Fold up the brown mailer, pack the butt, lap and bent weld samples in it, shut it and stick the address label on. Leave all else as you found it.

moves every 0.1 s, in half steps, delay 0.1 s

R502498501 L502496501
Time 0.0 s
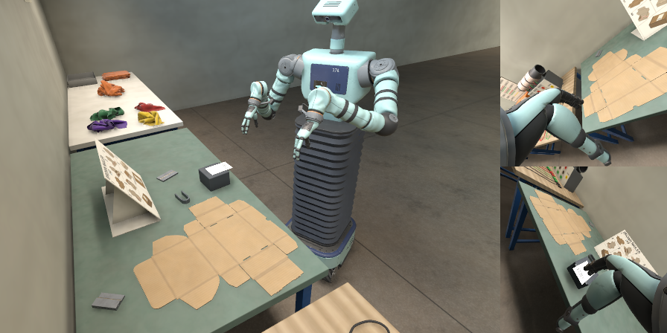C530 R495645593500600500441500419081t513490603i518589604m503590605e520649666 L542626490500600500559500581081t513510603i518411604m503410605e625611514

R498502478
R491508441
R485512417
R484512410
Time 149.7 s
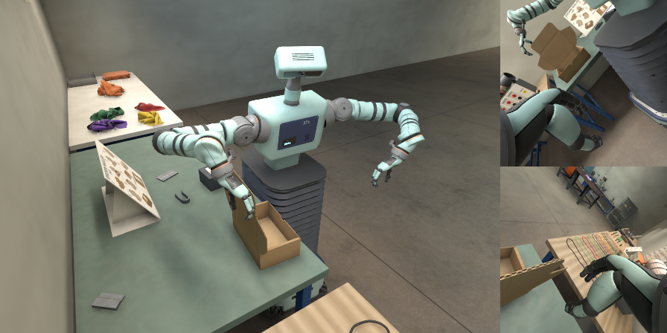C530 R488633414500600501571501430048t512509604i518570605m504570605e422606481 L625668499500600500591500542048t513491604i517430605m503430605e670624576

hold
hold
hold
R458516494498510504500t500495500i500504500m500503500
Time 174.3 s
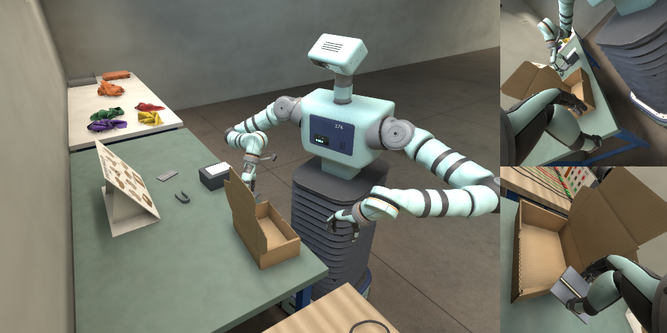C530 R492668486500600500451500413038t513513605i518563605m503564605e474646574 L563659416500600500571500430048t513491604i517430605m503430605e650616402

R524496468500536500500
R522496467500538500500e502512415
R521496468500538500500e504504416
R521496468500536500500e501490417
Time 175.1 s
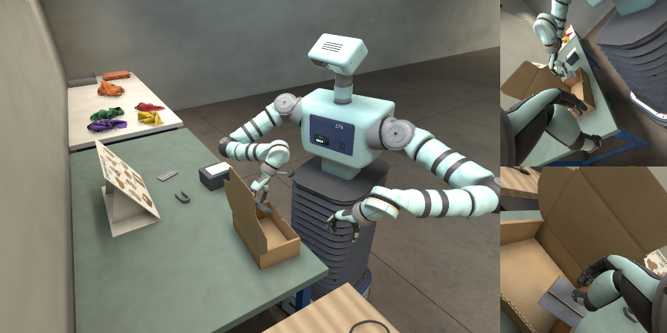C530 R502668471500600500413500451004t515536599i517549602m503557603e470641536 L563659416500600500571500430048t513491604i517430605m503430605e650616402

R503494495500510500500t501509498i500491498m501492499e486424467
R502496501499504497500t498487507i500505503m500501502e493464487
Rt498489507i500503503m500500503e498490499
Rt499493505i500501502
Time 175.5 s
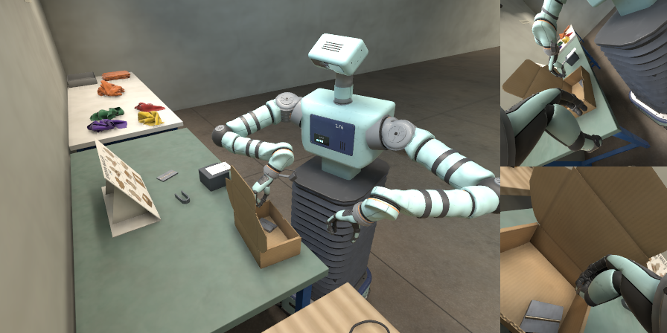C530 R502668469500600500409500459005t513533603i518550604m504553604e466623526 L563659416500600500571500430048t513491604i517430605m503430605e650616402

Rt500501502i500498501m500497501
Rt500505500i500495500m500495500
Rt500505500i500495500m500495500
R503498504501490498500i500494500m500495500e497502510
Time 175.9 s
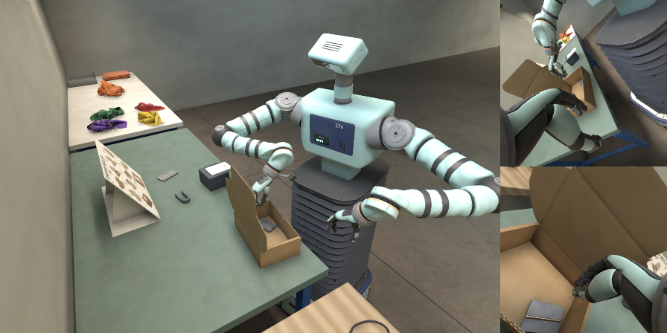C530 R502668469500600500409500458001t513535605i518547606m504548605e466623526 L563659416500600500571500430048t513491604i517430605m503430605e650616402

R504498505505476496500i500495500m500495500
R505500507508468493500t500506498i499495498m500498499
R505500507509466491500t501515494i499489496m500496498
R506500506506466492500t502515494i499490496m500496498
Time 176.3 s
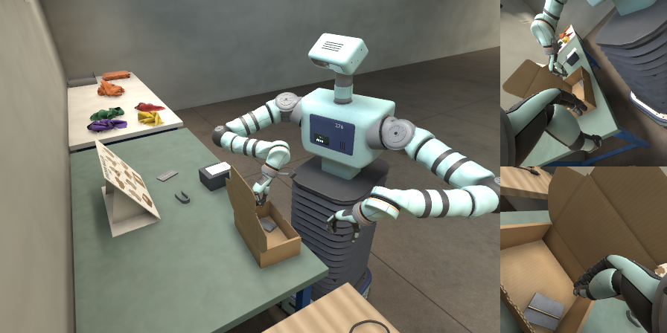C530 R503669470504600505418506443000t512536605i518543606m504544605e466625531 L563659416500600500571500430048t513491604i517430605m503430605e650616402

R506500506506466492500t502508497i499494497m500498499
R506500506506466492500t501503499i499497499m499500500
R508502506508466493500t501503499m499500500
R508502506509464491500t501503499i500497499m500499500
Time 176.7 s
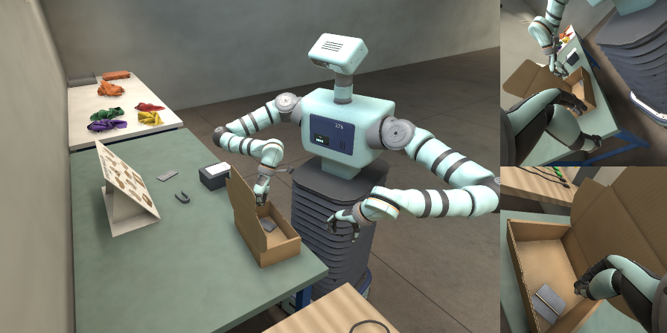C530 R505669470507599512437514424000t512538604i518544606m503544605e465629537 L563659416500600500571500430048t513491604i517430605m503430605e650616402

R506500506507464490500m501500500
R506500506506466492500e502514517
R507500504508466493500e502514513
R507500504508466493500
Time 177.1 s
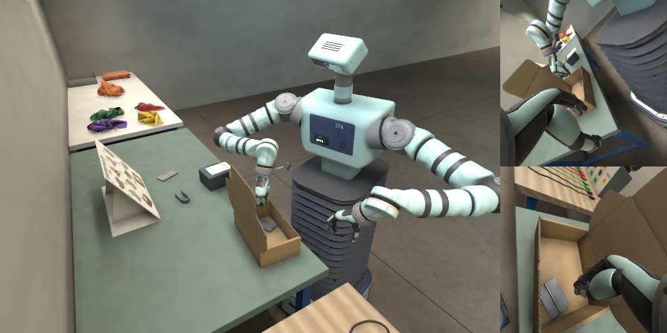C530 R506670472509597522463524410000t512537604i518544606m504544605e465632542 L563659416500600500571500430048t513491604i517430605m503430605e650616402

R509500505507466490500
R508502506507466490500
R506502506508466493500
R508504506508464493500i500497499
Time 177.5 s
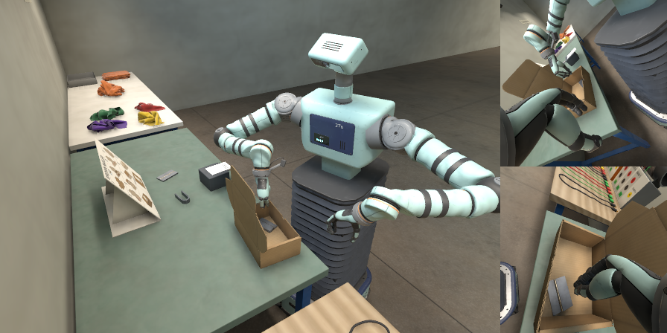C530 R508671472509595529486530406000t512537604i518544606m504544605e465633543 L563659416500600500571500430048t513491604i517430605m503430605e650616402

R508508506508466493500
R510518507510466494500
R510530510510466494500
R510540512510468494500e514532494
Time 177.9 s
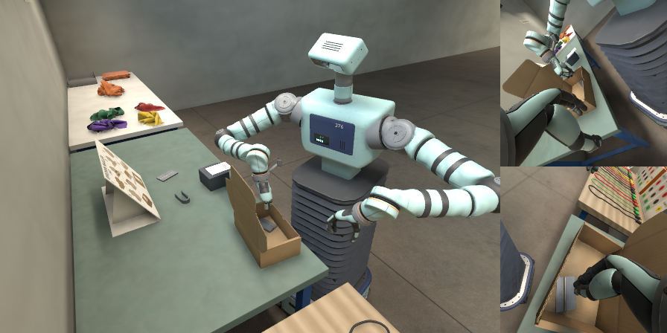C530 R510675474505593538514537408000t512537604i519544606m504544605e466634542 L563659416500600500571500430048t513491604i517430605m503430605e650615402

R510546512511472497500e517536493
R510548512508480498500
R510548510504486500500
R509544509502492501500
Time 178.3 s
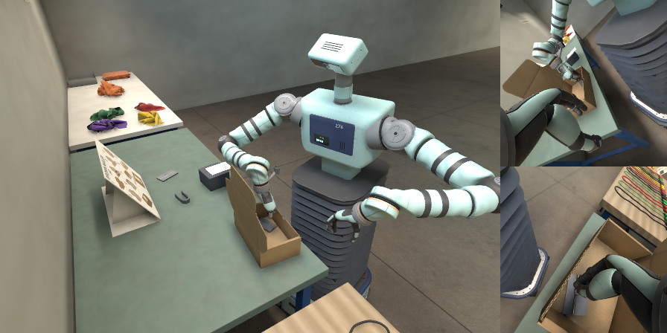C530 R511685476500590545532542415000t512537604i519544606m504544605e469641541 L563659415500600500571500430048t513491604i517430605m503430605e650616402

R505538507500496500500
R504532505
R503526504500500500500
R496514498
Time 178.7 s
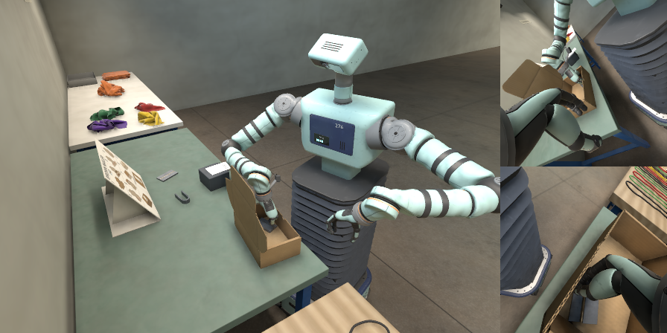C530 R513694477498589545534543416000t512537604i519544606m504544605e472646542 L563659416500600500571500430048t513491604i517430605m503430605e650616402

R487504491
R480500487t500503498
R477500488
R478500486
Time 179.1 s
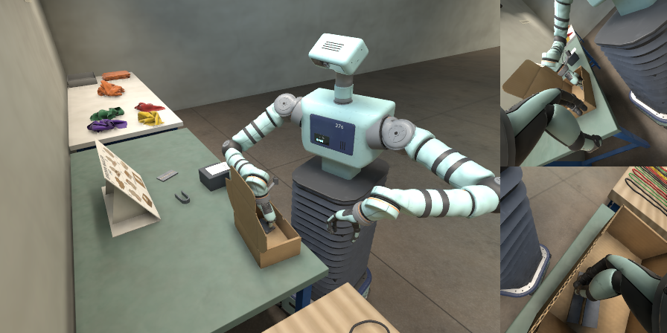C530 R510695475498589545534543416000t512537604i519544606m504542604e473647542 L563659416500600500571500430048t513491604i517430605m503430605e650616402

R478498486
R484480492497502501500
R494450499493504501500e488482505 L501496503
R497428505486508501500e482476517
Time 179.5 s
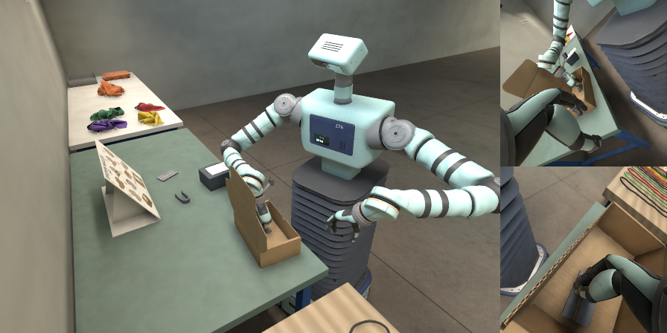C530 R506692472499590544533542415000t512537604i519543606m504544605e472645540 L563659415500600500571500430048t513491604i517430605m503430605e650616402

R495420509480512503500m500499500e479472527
R493424512475516505500
R491432513471520503500
R491442513471520503500
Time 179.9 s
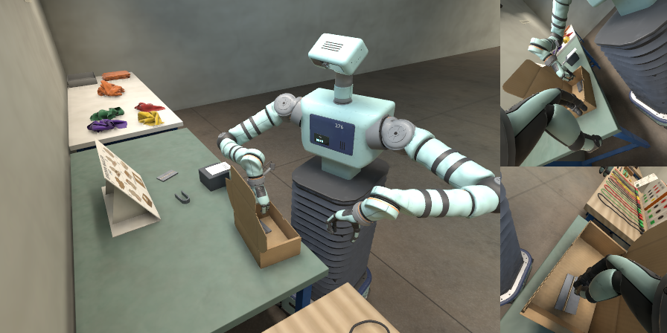C530 R505676473499596528523527407000t512537604i519543606m504544605e468640547 L563659416500600500571500430048t513491604i517430605m503430605e650615402

R490452515473520504500t501504499
R492466511480516503500
R496482507490508502500
R500492504497504501500
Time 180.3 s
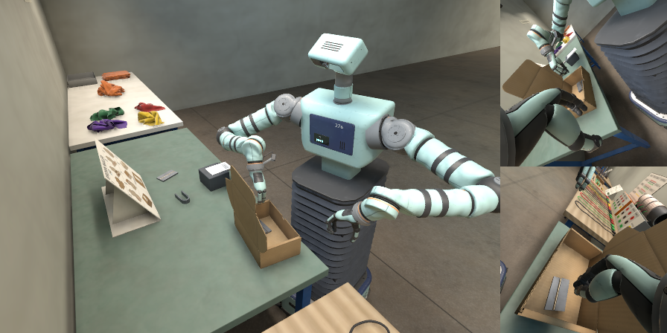C530 R503668475499599511510511401000t512537604i519543606m504544605e467637557 L563659416500600500571500430048t513491604i517430605m503430605e650616402

hold
hold
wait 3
R498498504
hold
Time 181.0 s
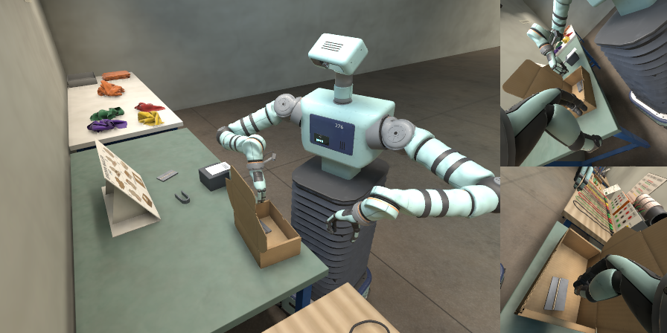C530 R503667475499599511509511401000t512537604i519543606m504544605e467637557 L563659416500600500571500430048t513491604i517430605m503430605e650616402

hold
R496498507497502501500
R473496538496510500500t500499500i500502500m500504500
R446494571493518501500t500482502i502517502m499518502e506480608
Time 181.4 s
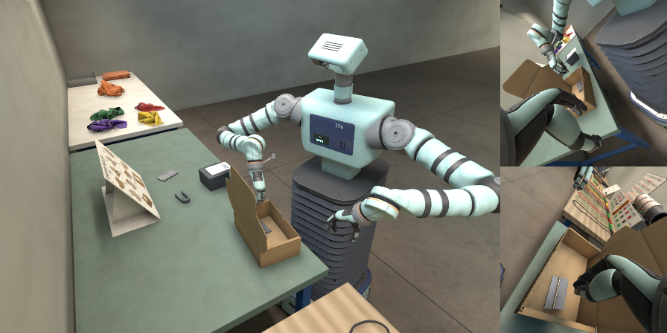C530 R502668476499599510508510401000t512537604i519543606m504544605e467637558 L563659416500600500571500430048t513491604i517430605m503430605e650616402

R433496587491522500500t500469502i500528502m500528502e517470629
R432496589493524501500t501465500i500530500m500527500e524454629
R432496584493524501500i498521498m500517499e532442619
R430498576495526502500i498511497m500511498
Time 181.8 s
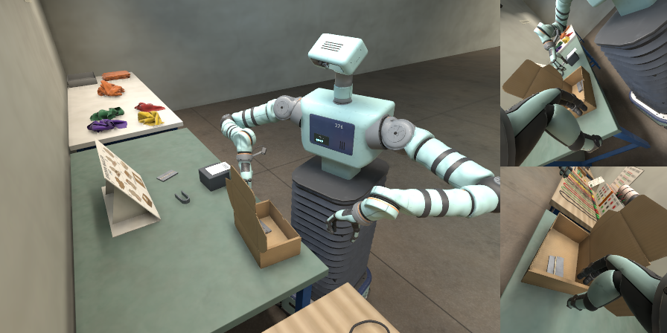C530 R489667493500600504493504400046t512511606i519569608m504569607e470630585 L563659416500600500571500430048t513491604i517430605m503430605e650615402

R428500568496530503500
R425498560497532501500
R423500554500534500500i500501500e527456546
R423500552500538500500e525474534
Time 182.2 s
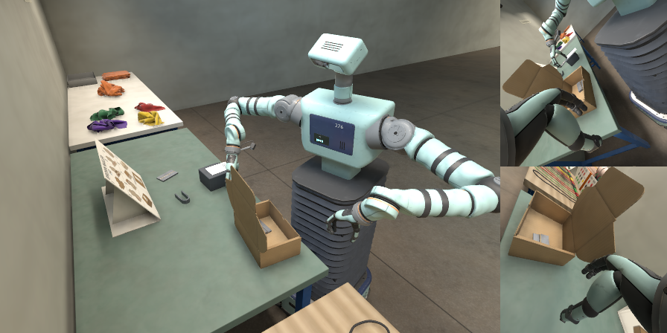C530 R471667509501600500468500405069t513498604i517580605m503580605e480613606 L563659416500600500571500430048t513491604i517430605m503430605e650616402

R423500547499538502500e521486525
R421500546501538503500e516494517
R421500546502540501500e511498513
R421500546502540501500e509504509
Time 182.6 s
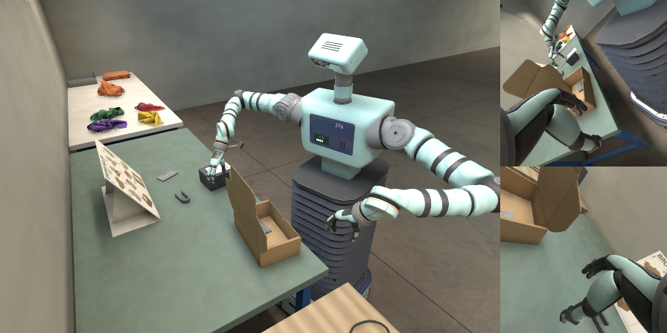C530 R456667518501600499446500416070t513498604i518580605m503580605e483611610 L563659416500600500571500430048t513491604i517430605m503430605e650616402

R421500546502538501500
R423500547501538503500
R425502546501538503500
R430504546502540501500
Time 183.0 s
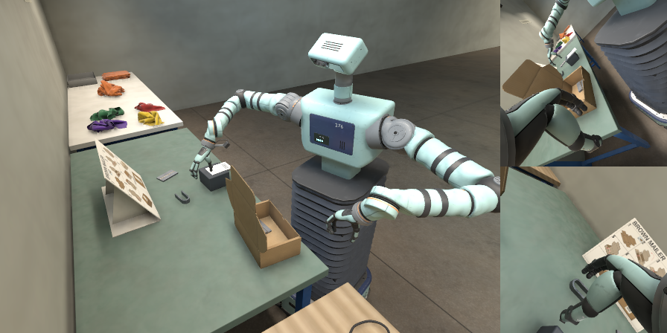C530 R438668529500600500424500435070t513498604i518580605m503580605e485611611 L563659416500600500571500430048t513491604i517430605m503430605e650616402

R436506548502540501500
R441506548499538502500
R444508550499538502500
R449510550502540501500
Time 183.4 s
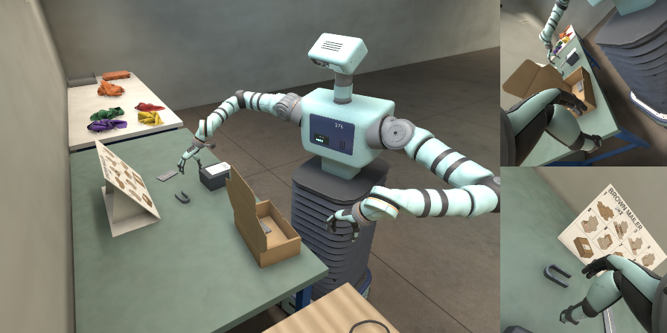C530 R423669539500600499408500460070t513498604i518580605m503580605e484612611 L563659416500600500571500430048t513491604i517430605m503430605e650616402

R449512550502538501500
R450512548502538501500
R450512548502540501500
R450512548500540500500
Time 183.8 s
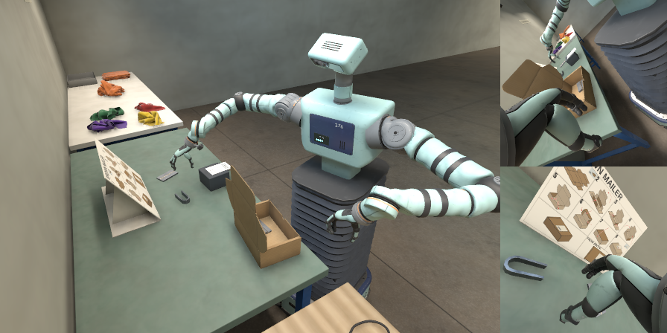C530 R412672550500600500401500488070t513498604i518580605m503580605e483614609 L563659416500600500571500430048t513491604i517430605m503430605e650616402

R451510549500538500500
R451510549502538501500
R450512548502538501500
R448512547502538501500
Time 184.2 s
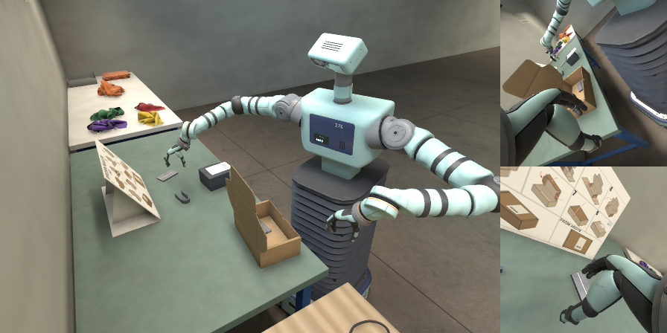C530 R400675562501600500402501517070t513498604i518580605m503580605e480618605 L563659416500600500571500430048t513491604i517430605m503430605e650616402

R450512548501538503500
R450510546501538503500
R452510543502536501500
R458510536502532501500
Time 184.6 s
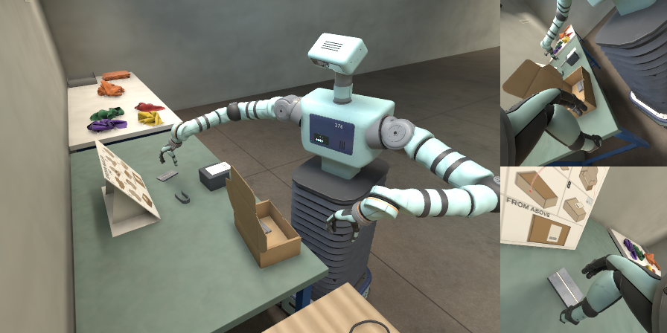C530 R388677573500600499411500545070t513498604i518580605m503580605e476624598 L563659416500600500571500430048t513491604i517430605m503430605e650616402

R474506523502522501500
R491502509502510501500
hold
hold
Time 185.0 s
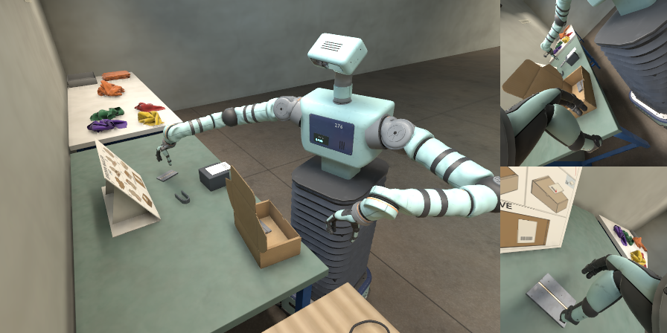C530 R382680579500600500420500559070t513498604i518580605m503580605e472627590 L563659416500600500571500430048t513491604i517430605m503430605e650615402

R503496499500500500500
hold
hold
hold
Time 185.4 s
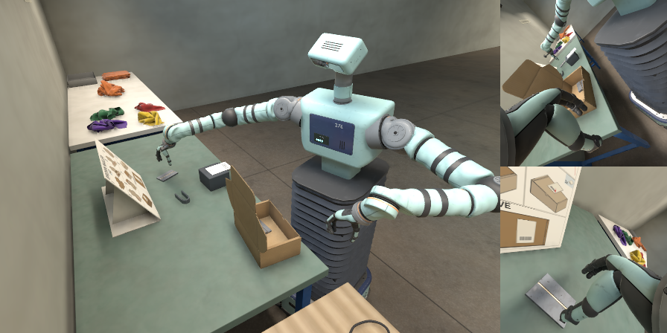C530 R382679579500600500420500559070t513498604i518580605m503580605e471627589 L563659416500600500571500430048t513491604i517430605m503430605e650616402

hold
R504496497
R504494497
hold
hold
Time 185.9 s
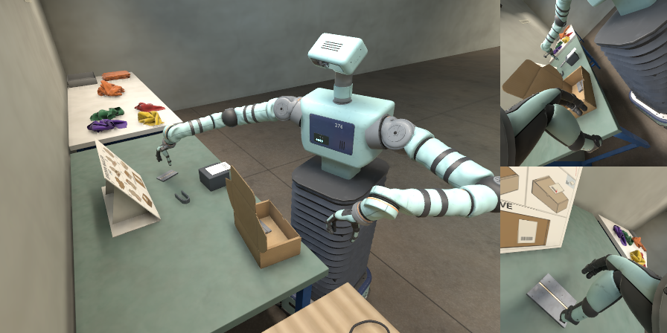C530 R382679579500600500419500559070t513498604i518580605m503580605e471627589 L563659416500600500571500430048t513491604i517430605m503430605e650615402

hold
R502532496
R502566492
R500570491
